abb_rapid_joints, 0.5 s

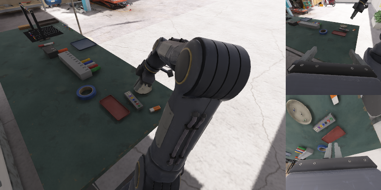R joints 53 -5 1 101 18 64 79, 330 -469 181, 44 21 -88, -60 79 -11, 8. L joints -5 8 -6 113 56 60 62, 420 69 237, 20 -89 -40, -98 -18 -10, 110. Torso joints 453. Camera 18 -68 630, 40 -58 -70, -82 -57 0
T_ROB_R: MoveAbsJ [52.9,-5.3,0.6,100.7,18.2,64.2,79.4], vmax, fine, tool0;
T_ROB_R: g_MoveTo 7.5;
T_ROB_L: MoveAbsJ [-4.5,7.7,-6.4,113.0,55.8,60.1,62.2], vmax, fine, tool0;
T_ROB_L: g_MoveTo 110.0;
Set_torso [452.8];

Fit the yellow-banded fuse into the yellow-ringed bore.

T_ROB_R: MoveAbsJ [48.0,0.8,7.5,99.8,-6.9,58.7,90.3], vmax, fine, tool0;
T_ROB_R: g_MoveTo 8.8;
